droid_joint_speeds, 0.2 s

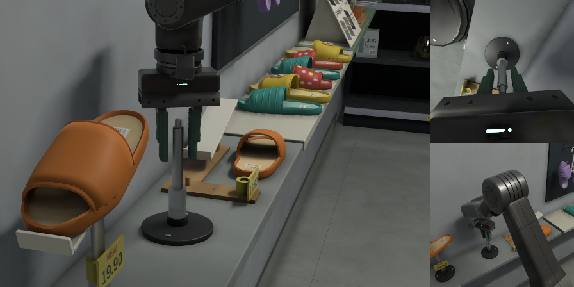R joints 32 46 69 0 65 -110, 517 -365 125, 0 0 -100, 98 -21 0, 32. Torso joints 431. Camera 900 554 464, -41 -86 -31, -90 43 2

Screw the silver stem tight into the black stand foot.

[0.00, 0.00, 0.00, 0.00, 0.01, -0.23, 1.00, 0.000]
